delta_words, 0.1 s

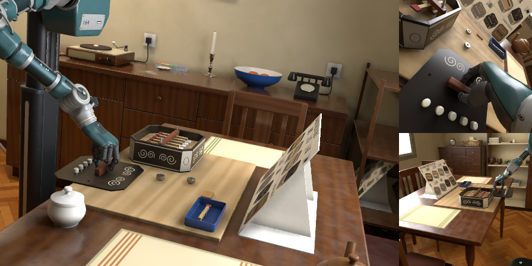R -226 524 1304, 0 100 -1, 97 0 -23, 18, tips 15 30 125, 24 63 126, 7 64 125, -10 40 66, -21 39 59. Base. Camera 1321, 4 28 96, 99 -13 0

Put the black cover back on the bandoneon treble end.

R down 1 close 7t500501500i500494500m500495500r500500500l501500499 B500500500
